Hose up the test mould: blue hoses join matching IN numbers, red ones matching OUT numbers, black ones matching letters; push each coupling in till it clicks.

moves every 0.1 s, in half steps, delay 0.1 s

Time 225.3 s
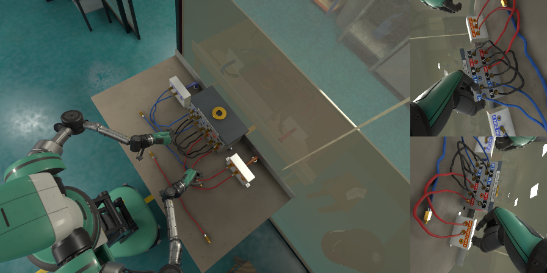C569 R527795298580560498504498600007t515531624i515562625m506544574r490540566l478539559e498733200 L484796359522559577404501527006t515468624i515438625m506456574r490459566l478461560e371770361

B477468500
B481473500
B485480500
B491488500
hold
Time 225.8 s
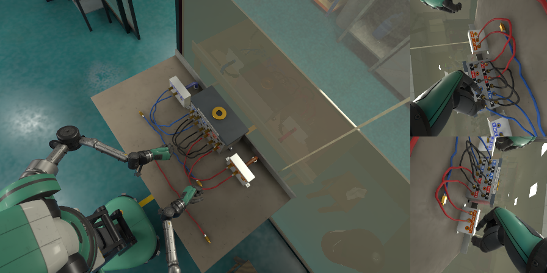C569 R527795280580560498503498600007t515531624i515562625m506544574r490540566l478539559e498733180 L483796341522559578404500527006t515468624i515438625m506456574r490459566l478461560e370770341

hold
R500500506
hold
hold
R502500480500508500500 L493500493500492500500
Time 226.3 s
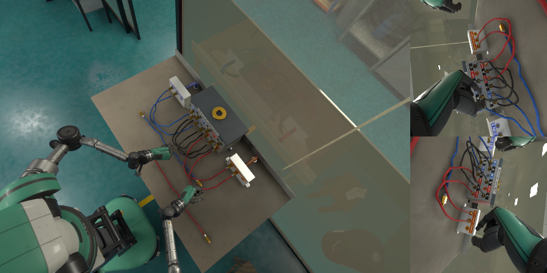C569 R527795280580560498503499600007t515531624i515562625m506544574r490540566l478539559e498733179 L483796341522559577404501527006t515468624i515438625m506456574r490459566l478461560e370770340

R506506467500518500500 L485504492500484500500
R508510453500526500500 L478510491500474500500
R510512441500532500500 L473512491500468500500
R511512437500534500500 L471510490501466501500
R511512434500534500500e498506493 L471510487501466501500
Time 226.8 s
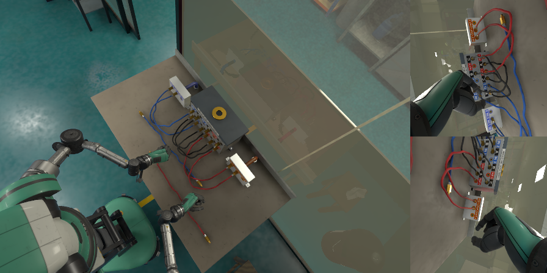C569 R529798267578560481524498597007t515531624i515562625m506544574r490540566l478539559e498735176 L478798339506560580400501507006t515468624i515438625m506456574r490459566l478461560e373774337

R512512433500536500500e498504493 L471512487501464501500
R512514436500536500500e499506489 L470514489500464500500
R511518437500536500500e500510494 L471516490500466500500
R511524437497536500500 L471522490501466501500
R513532439497536500500 L473532489501466501500
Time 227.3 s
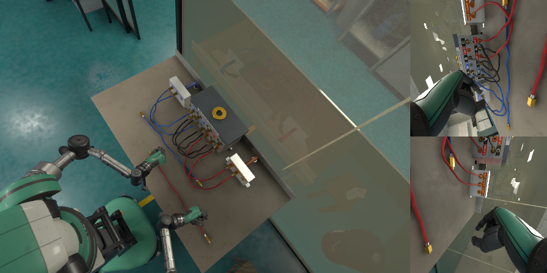C569 R531802249567560457555498584007t515531624i515562625m506544574r490540566l478539559e498737172 L468802336480559578403500475006t515468624i515438625m506456574r490459566l478461560e379779332

R511546440500534500500 L475546488500466500500
R508568450500528500500 L478566491500472500500
R507582463500520500500e499534518 L484582494500480503500e506524476
R505576477500512500500e501530520 L489576498500488503500e501518482
R505556488e499524516 L493558502e497514489
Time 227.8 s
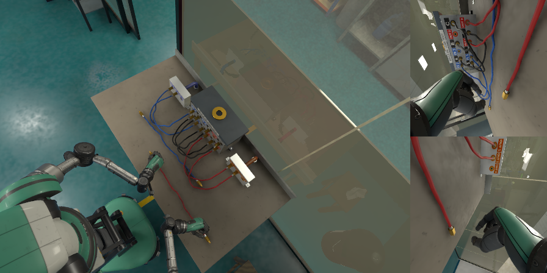C569 R534819234554560441574499567007t515531624i515562625m506544574r490540566l478539559e498744173 L462819334460559570413499451006t515468624i515438625m506456574r490459566l478461560e383786326

R503534494 L494536503
R500514497 L499514501
hold
R500500500 L500500500
hold
hold
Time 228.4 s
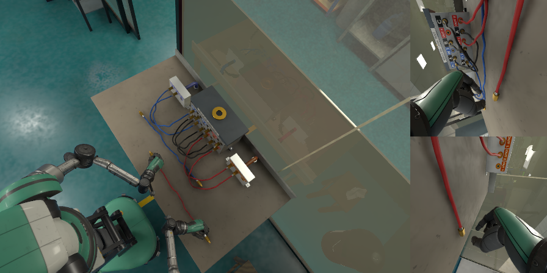C569 R534825233553561441575499566007t515531624i515562625m506544574r490540566l478539559e498748175 L461825334460559570413499451006t515468624i515438625m506456574r490459566l478461560e383788324

hold
hold
hold
R499498501 L499498501
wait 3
R500516503 L501516501499498499500
R502532504499500499500 L501534501
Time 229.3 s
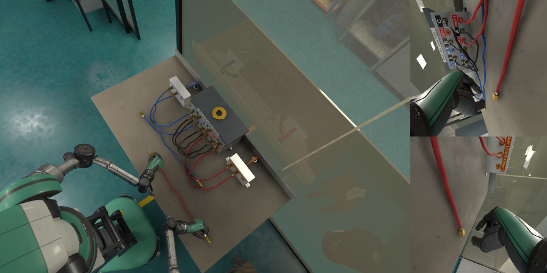C569 R534825234553561441575499566007t515531624i515562625m506544574r490540566l478539559e498748175 L461825335460559570413499451006t515468624i515438625m506456574r490459566l478461560e382788324

R502542504 L500542503
R503542503 L500542503
R501536501 L500536503
R501528499 L499528501
R504518496 L497518506
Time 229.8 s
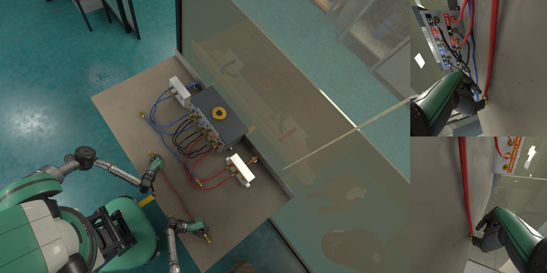C569 R535835234553560440575499566007t515531624i515562625m506544574r490540566l478539559e497753180 L461835335459559569414499450006t515468624i515438625m506456574r490459566l478461560e382791321

R505508491 L493510510
R507502490 L493504510
R505500494e501492499 L496500507
R503500497 L496500504t500497499i500502499
Lt501492498i501507498m500500497r500500497l501500497
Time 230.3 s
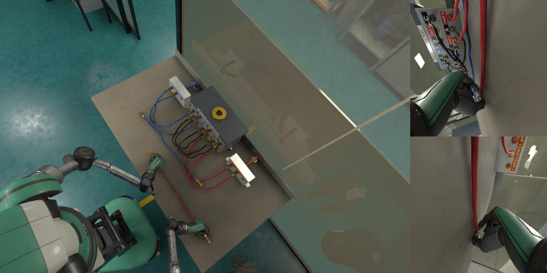C569 R536838233553560440575499566007t515531624i515562625m506544574r490540566l478539559e497754180 L460838337459559569413499450006t515468624i515438625m506456574r490459566l478461560e381791322

Lt501494499i501505499
Rt500503500i500497500 Lt501496499m500500497r500500497
Rt500505500i500499500 Lt501497499i501504499m500500497r500500497l501500497
Rt500501500 Lt501496498i501506498m500500497
Rt501505498i501494498m500500499r500500499 Lt500499500i500503499m500500497r500500497
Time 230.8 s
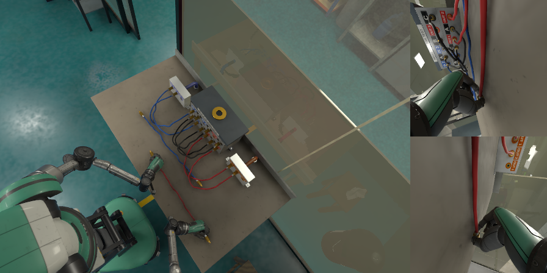C569 R536838233553560440575499566005t515532625i515562626m506543574r490540566l478539559e497754180 L460838337459560569413499450001t516464623i516440625m506456571r490459562l479461557e381791322

Rt501509497i502488496m500500497r500500497l501500498 Lt500498500i501504499m500500497r500499497l500500498
Rt501513496i502485495 Lt500496499i501505498m500500497l500500498
Rt501513496i502488496m500500497r500500497l501501497 Lt500494498i501506498m500500497r500499497l500499498
Ri502490496m500500497r500500497 Lt500493498i501508498m500500497
Rm500500497l501500498 Lt500495498i501506498r500499498l500499499
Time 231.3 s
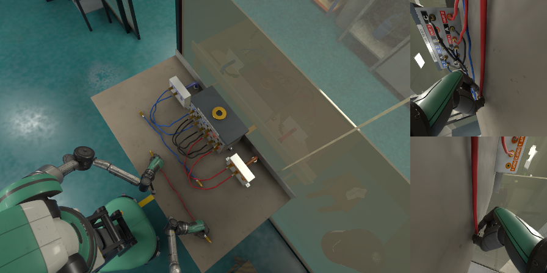C569 R536838233553560440575499566000t515536624i516557624m506544571r490540563l479539557e497754180 L460838337459560569414499450000t516463623i516441624m506456566r490459558l479460553e381791322

Rm500500497r500500497l500500498 Lt500493498i501509498m500499498l500499499
Rm500500497l500500498 Lt501491497i502510497r500499499
R500498500t500505499i500496499m500500497r500501497l500500498 L500498500t500494499i501507498l500499499
R497484503499498501500t500503499i500497499m500500497l500501498 L500486500500502500500t500492498i501509497
R495466509499496501500m500501498 L503468497500504500500t500494499i501507498
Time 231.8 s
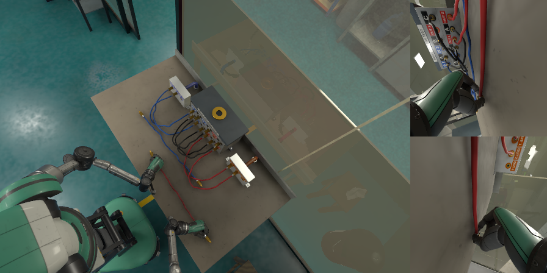C569 R536837233553560440575499566000t516536624i516558624m507544566r490541559l479540553e497754180 L460838337459560569413499450000t516463623i516441625m506455563r490457556l478459551e381791322

R485444519500488500500t500504499r500501499 L504442493500510500500t500497499i501504499
R473428530500480500500i500496499 L506426487500520500500m500500501r500500501l501500501e487474529
R467422540500474500500 L506422484500526500500t500496499i500506499e483468533
R465426544500470500500t501506498i501495498 L506426487500530500500t501494498i501507498
R465432547500468500500t501508498i501493498r499501499 L508432488500530500500t501492498i501508497r499500499
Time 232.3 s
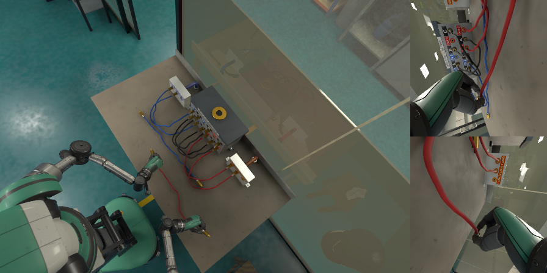C569 R530820241563560450562499578001t515535624i516558624m507545564r490542557l478541552e498746175 L462821335472560575406499465000t515464624i516441625m507455564r490457557l479458552e378786328

R465436547500468500500t501509497i501492497m500500499l500501499e501464490 L508436488500532500500t501490497i502510497m500500499l500500499
R465440547500468500500t501510497i501490497 L505440488500532500500t501489496i502511496
R465444544499468501500t501512496i502489496r500501499 L505442491500532500500t501488496i502513496r500499499
R465444544499468501500 L505444491500532500500
R468448544500468500500i502489496m500500499 L505448491500532500500
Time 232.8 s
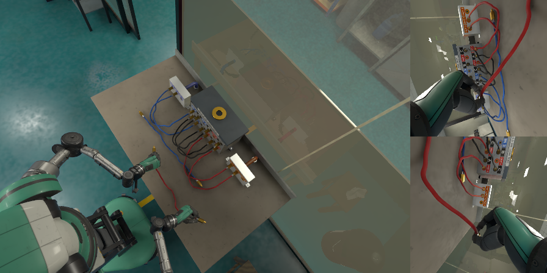C569 R521804254575560471536500593000t515536624i516557624m507545563r490543556l478542551e498738172 L465804332496559580400500495000t516463624i516442625m507455563r490457556l478458551e371778335

R473458535500474500500 L504458493500526500500t501487496
R481472524500482500500e498482496 L504472496499518501500
R491484513500490500500 L503486497
L500494500500502500500
hold
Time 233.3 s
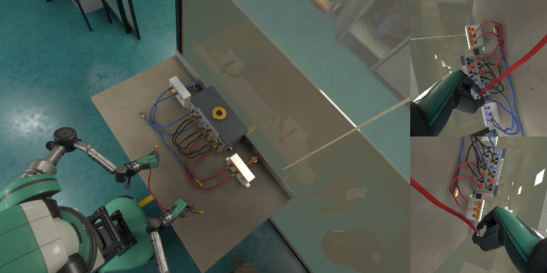C569 R516796262579560485518500598000t515536624i516557624m507545563r490543556l478542551e497733170 L466796331509560580401499512000t516463624i516442625m507455563r490457556l478458551e366773339

R501500499
hold
hold
hold
B502500500
